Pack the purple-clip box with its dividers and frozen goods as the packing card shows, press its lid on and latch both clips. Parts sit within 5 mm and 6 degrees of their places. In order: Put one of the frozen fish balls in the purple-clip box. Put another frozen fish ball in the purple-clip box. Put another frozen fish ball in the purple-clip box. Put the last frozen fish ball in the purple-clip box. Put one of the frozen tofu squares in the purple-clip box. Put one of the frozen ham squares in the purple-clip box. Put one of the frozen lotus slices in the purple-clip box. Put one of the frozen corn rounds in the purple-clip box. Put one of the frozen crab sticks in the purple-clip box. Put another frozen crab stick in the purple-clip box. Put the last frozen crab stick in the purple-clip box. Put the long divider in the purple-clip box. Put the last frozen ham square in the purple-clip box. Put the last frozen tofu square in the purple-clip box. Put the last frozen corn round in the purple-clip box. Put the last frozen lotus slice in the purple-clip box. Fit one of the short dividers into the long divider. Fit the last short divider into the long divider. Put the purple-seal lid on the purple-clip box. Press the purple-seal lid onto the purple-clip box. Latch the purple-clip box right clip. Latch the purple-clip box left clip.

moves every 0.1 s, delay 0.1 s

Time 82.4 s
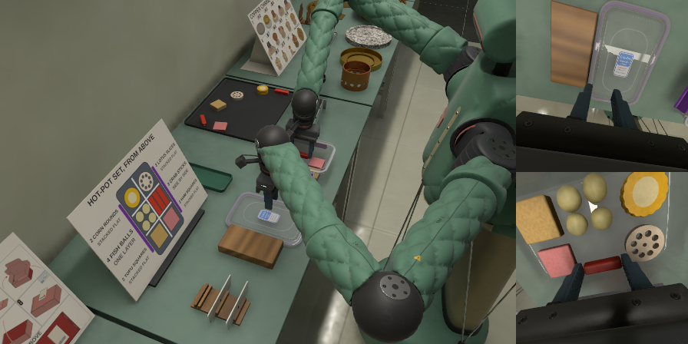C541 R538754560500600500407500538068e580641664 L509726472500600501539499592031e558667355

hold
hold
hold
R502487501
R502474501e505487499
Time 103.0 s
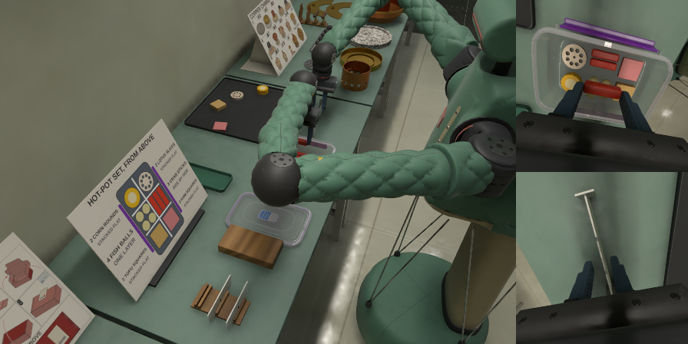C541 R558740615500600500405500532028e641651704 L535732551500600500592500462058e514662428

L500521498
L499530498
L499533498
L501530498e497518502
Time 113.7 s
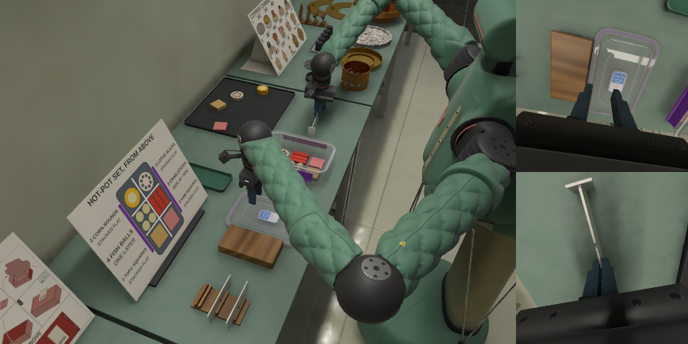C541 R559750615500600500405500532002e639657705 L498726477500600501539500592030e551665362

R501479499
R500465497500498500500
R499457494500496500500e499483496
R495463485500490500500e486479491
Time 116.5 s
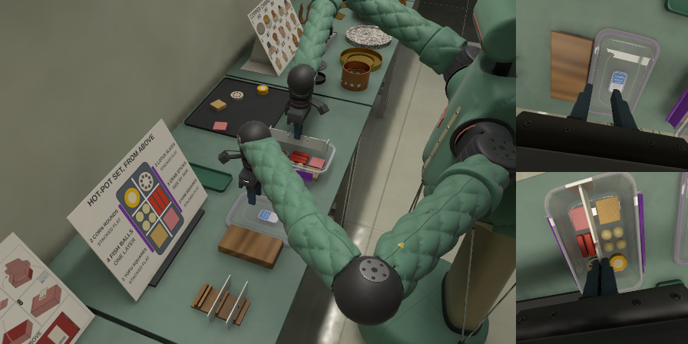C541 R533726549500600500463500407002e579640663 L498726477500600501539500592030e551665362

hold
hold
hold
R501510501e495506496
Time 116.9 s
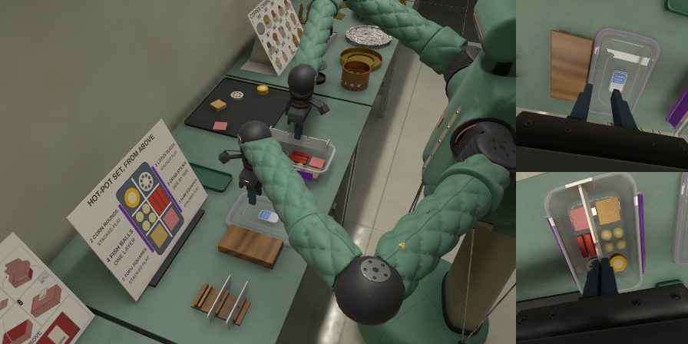C541 R534726549500600500463500407002e579640663 L498726477500600501539499592030e551665362

R501521501500501500500
R501528501
R501529501
R502523501
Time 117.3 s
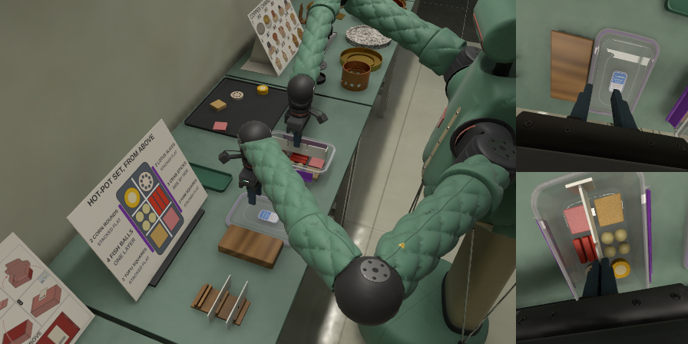C541 R534736549500600500462500408002e577644662 L498726477500600501539500592030e551665362

R502517501
R501513501e494508496
R501514500
R501513500
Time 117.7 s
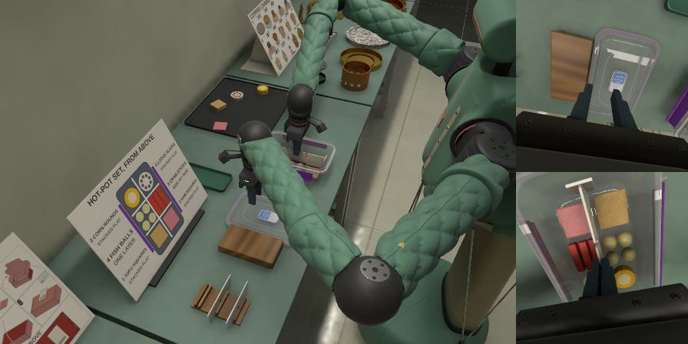C541 R534745549500600500462500408002e575649662 L498726477500600501539500592030e551665362

R501512501
R501507501
R501502501500500500510
R501498501500500500507
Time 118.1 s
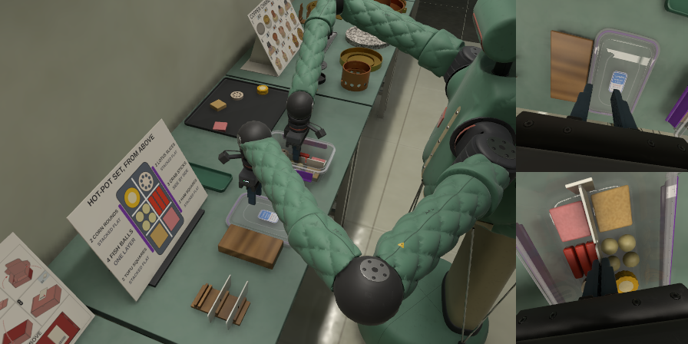C541 R534749549500600500462500408002e574652661 L498726477500600501539500592030e551665362

hold
hold
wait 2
R502488500
R502475501
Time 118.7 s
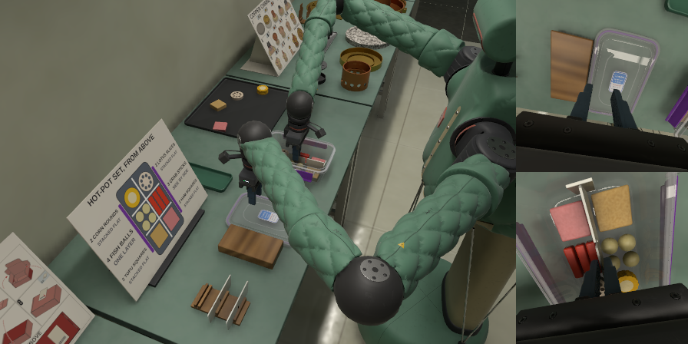C541 R534749549500600500462500408008e574652661 L498726477500600501539500592030e551665362

R500462502500501501500e507481501
R495455504500503501540
R485465513500508500540
R474482522500514499540
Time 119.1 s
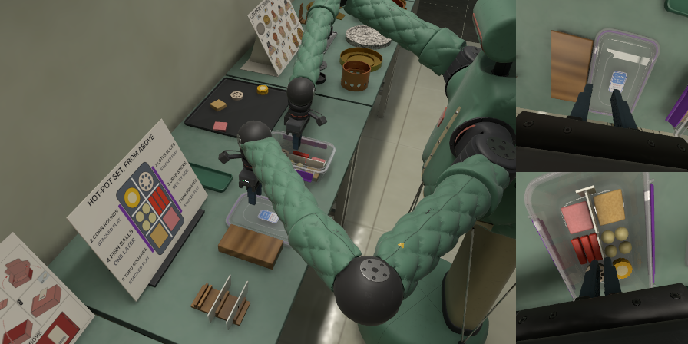C541 R533735550499600500460500408008e577643662 L498726477500600501539500592030e551665362

R468496527500517499539e503504505
R467503527500518500500e501506504
R467505526500518501500e499508502
R467505527500518501500e498509501
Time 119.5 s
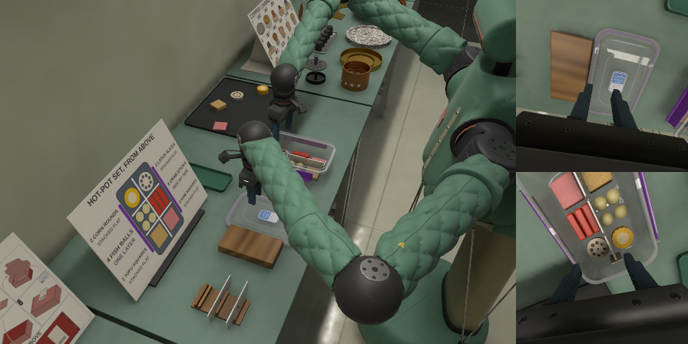C541 R519731560501600500439500421067e581643666 L498726477500600501539500592030e551665362

R468505527500518501500e497509500
R468505527500518500500
R467505527500518500500
R467506527501518501500
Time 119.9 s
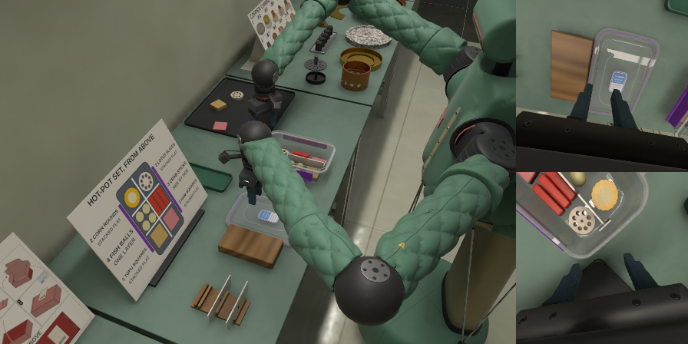C541 R504734572501600499420500441067e581646667 L498726477500600501539500592030e551665362

R467506528501518501500
R467505527500518501500e491510494
R467505527500518501500e490508492
R467505527500518501500e488509490
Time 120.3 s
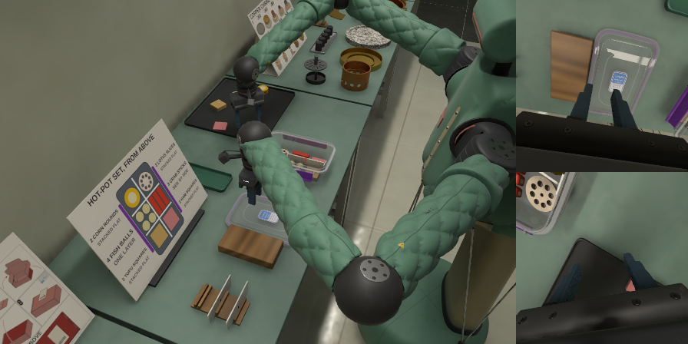C541 R489737584500600500406500465067e580649667 L498726477500600501539500592030e551665362

R467505527500518500500
R468505527500518500500
R468505527500517501500
R469506526500517501500
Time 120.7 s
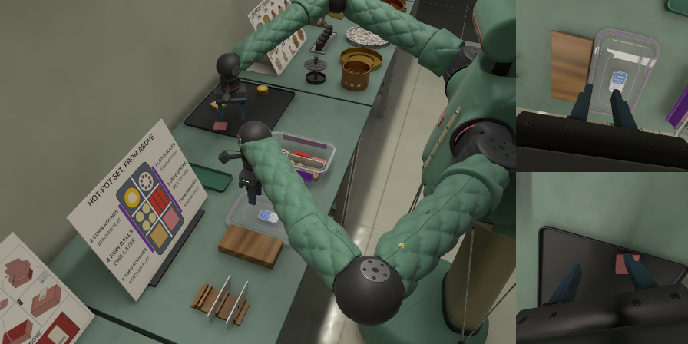C541 R474740596501600500400501492067e577652665 L498726477500600501539500592030e551665362

R478511518501512501500
R486514511501508501500
R495509505
hold
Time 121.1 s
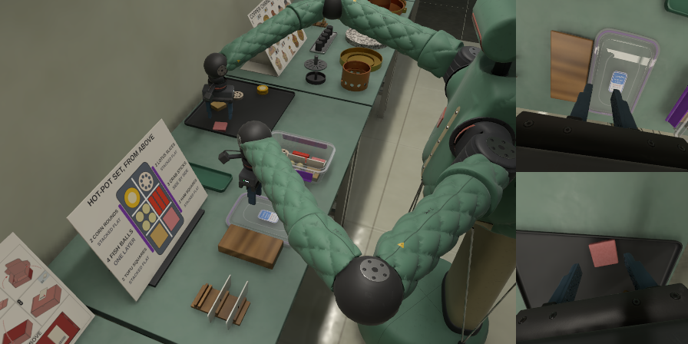C541 R464745604500600500401500511067e573656662 L498726477500600501539500592030e551665362

L502498501
hold
hold
hold
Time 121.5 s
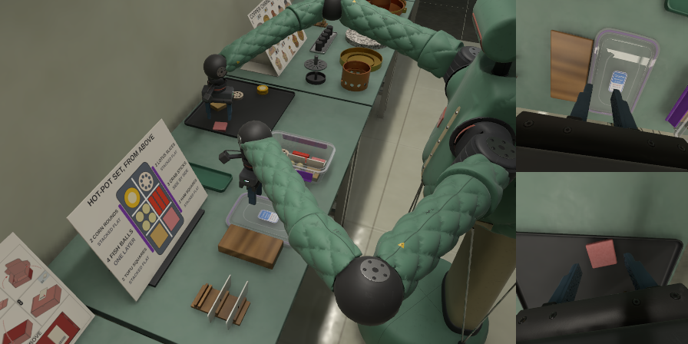C541 R463746605500600500401500512067e573657662 L498726477500600501539500592030e551665362

R501507501
R501515501e491512492
R501516500e491513492
R501513500e492513493
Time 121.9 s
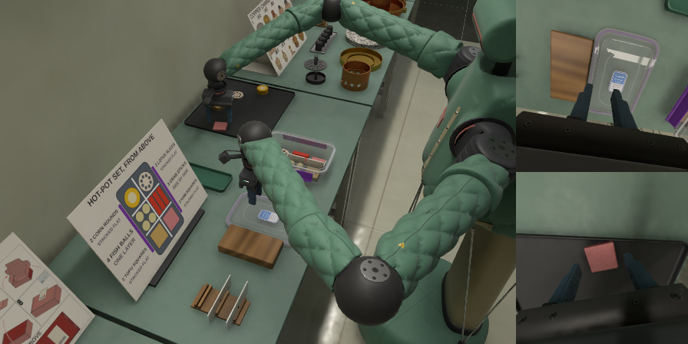C541 R463751605500600500401500512067e572658661 L498726477500600501539500592030e551665362

R502512501e492512493
R502511501
R501506500
hold
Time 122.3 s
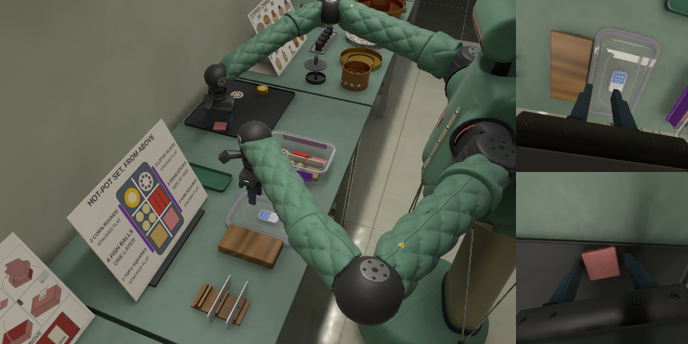C541 R463756605500600500401500512067e571661661 L498726477500600501539500592030e551665362

hold
R502498500500500500475
hold
hold
hold
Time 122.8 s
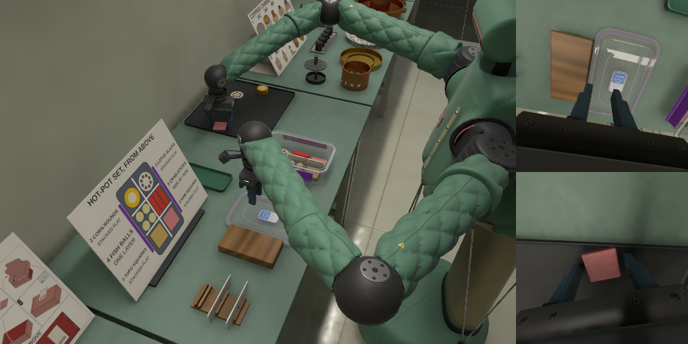C541 R463756604500600500401500512067e571661661 L498726477500600501539500592030e551665362

hold
hold
R501497501
R501489501
R502479500
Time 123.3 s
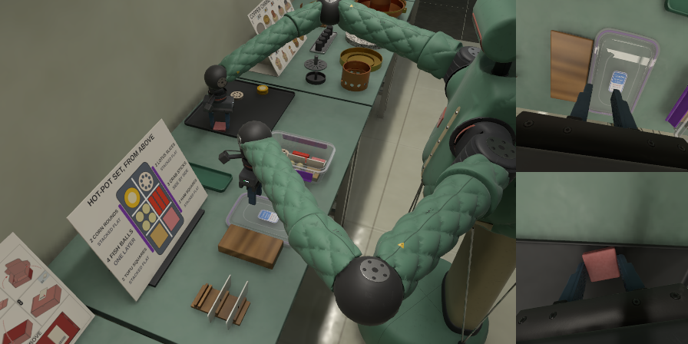C541 R463756605500600500401500512047e571661661 L498726477500600501539500592030e551665362

R507466497500501500500
R514458493
R527466485499502500500
R541478477499504500500e510485507
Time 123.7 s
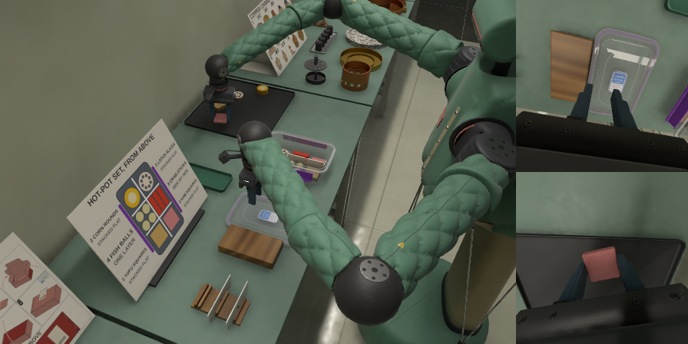C541 R466743603500600500401500513047e574654663 L498726477500600501539500592030e551665361

R547488474500504499500e509485505
R548492472500504499500
R549495471500504499500
R548495472500504499500
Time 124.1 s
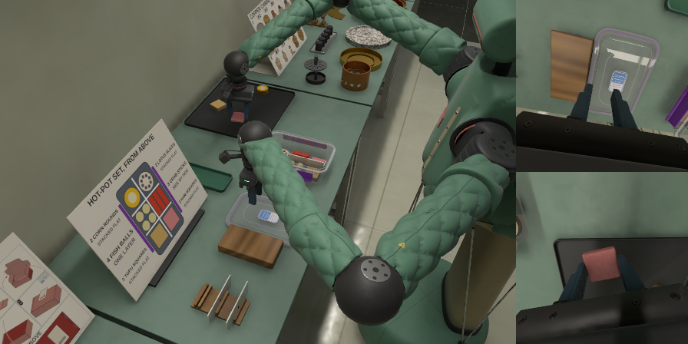C541 R485737591499600500402499518047e581646667 L498726477500600501539499592030e551665362

R549494472499504500500e505492502
R550493471499505500500e504490500
R550494472500505499500e502492499
R548494472500504499500e500493497
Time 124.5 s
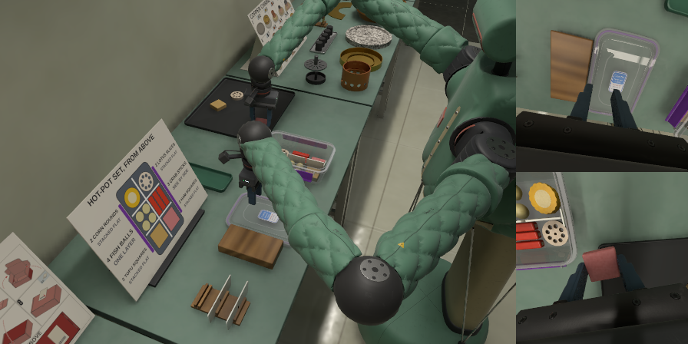C541 R506735579499600500403499525047e586640670 L498726477500600501539499592030e551665362

R548494472499504499500e499492495
R548494472499504500500
R549494471500504500500
R549494472500504499500e494492490
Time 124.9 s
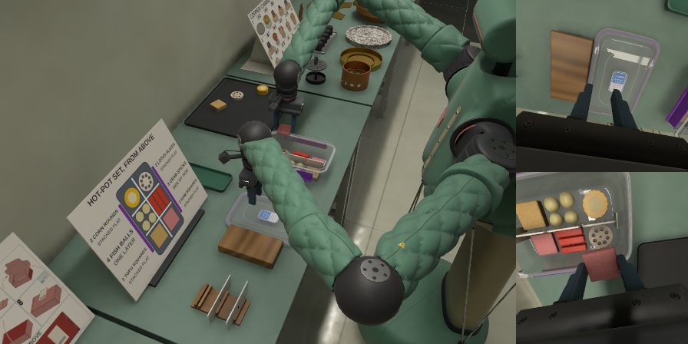C541 R526732566499600500405499531047e587635669 L498726477500600501539499592030e551665362

R548494472500504499500e493490488
R545495473500504500500e491492487
R535502480499503500500e490498488
R522509488499502499500
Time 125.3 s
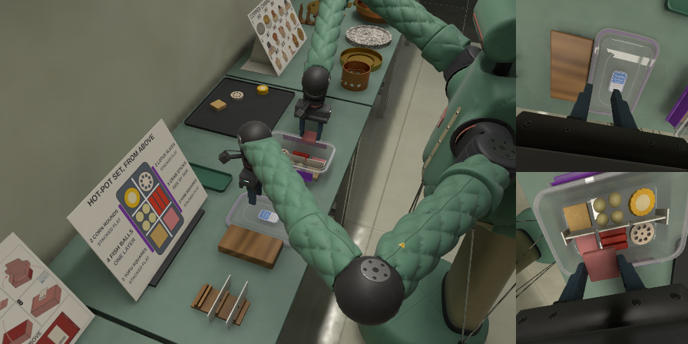C541 R547730553499600501407499537047e585630664 L498726477500600501539499592030e551665362

R511508495
hold
hold
hold
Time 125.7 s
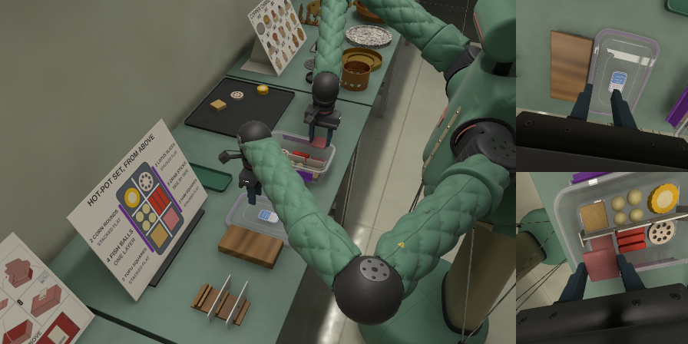C541 R552733550500600500408500538047e583630662 L498726477500600501539500592030e551665362

hold
hold
R501499500
hold
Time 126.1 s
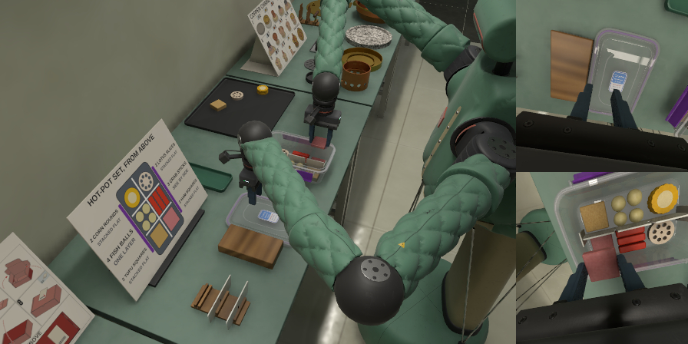C541 R553733550500600500408500538047e583630662 L498726477500600501539500592030e551665362

R501498500
R501498500
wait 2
R501513500
R501527500
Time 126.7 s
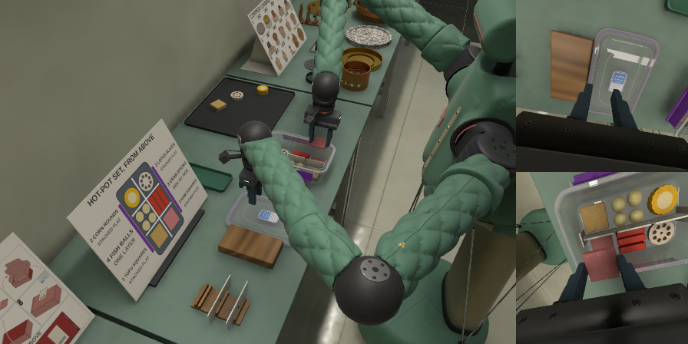C541 R552733549500600500408500538047e583630662 L498726477500600501539500592030e551665362

R501533501e486521494
R501532501e487519495
R502528500e488518496
R501520501
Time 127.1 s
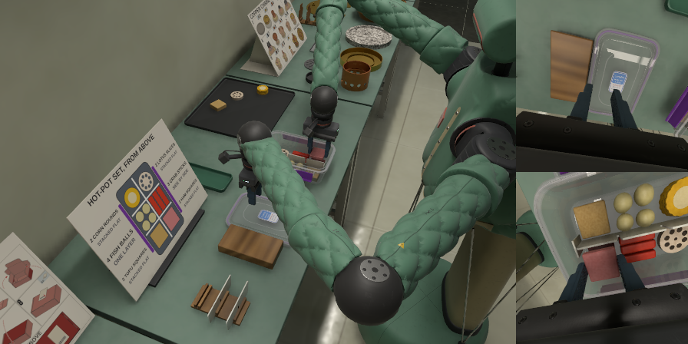C541 R552747549501600500408501538047e578637660 L498726477500600501539500592030e551665362

R501510501
R501503501500500501510
R501499500500500501504
R501498500500500500500
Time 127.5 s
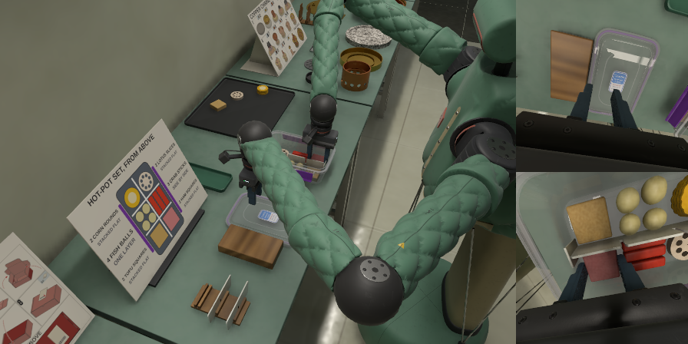C541 R552753550500600500408500538047e576641659 L498726477500600501539500592030e551665362

hold
hold
hold
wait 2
R502487501
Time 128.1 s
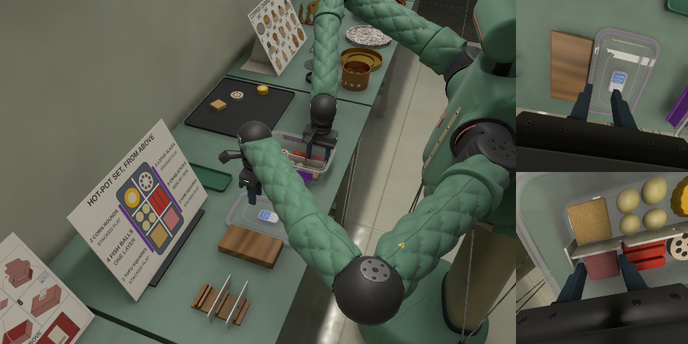C541 R552753549500600500408500538051e576640659 L498726477500600501539500592030e551665362

R502474501
R501461501
R499454503500501500517e515478505
R488458513500502500500e518482510
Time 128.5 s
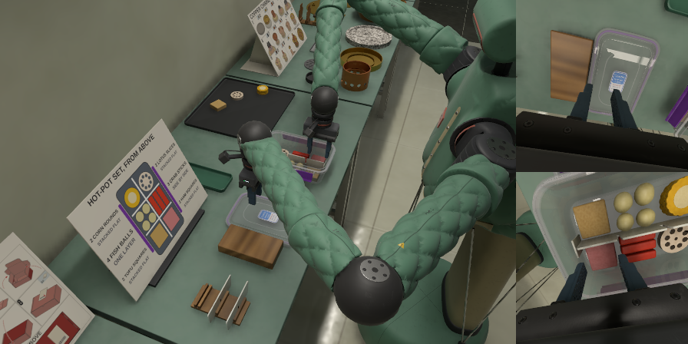C541 R552743550500600500408500538051e580636661 L498726477500600501539500592030e551665362

R477469523500503500500e518493516
R468486532500504500500e515505518
R465499536500504500500e510512516
R462504539500505500500e508515515
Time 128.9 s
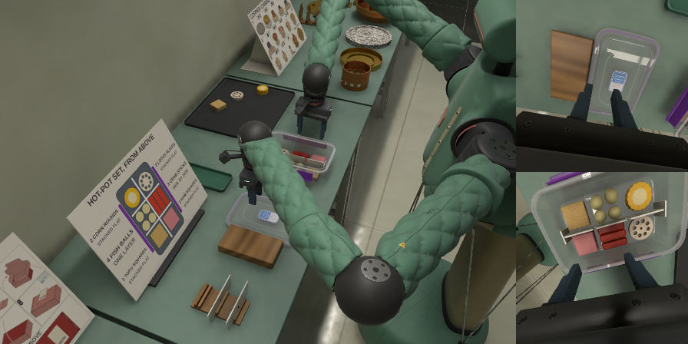C541 R543730558500600500409500542068e589630668 L498726477500600501539500592030e551665362

R463504537500505500500e505513511
R463504536500504500500e503513509
R464503536501504501500
R463504538501505501500
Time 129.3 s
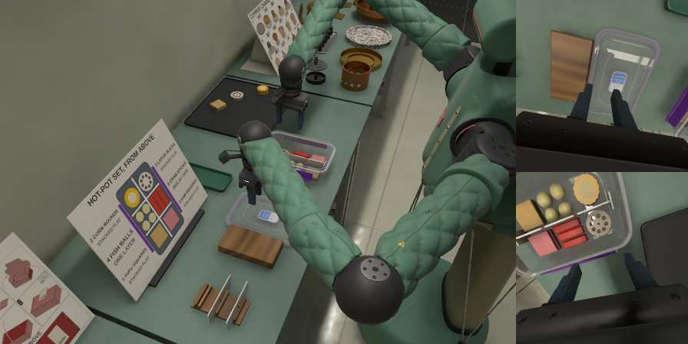C541 R526732575501600499412501548068e593635674 L498726477500600501539500592030e551665362

R462504539500505500500
R463504538500505500500e496511501
R464504536500505501500
R463503536500505501500
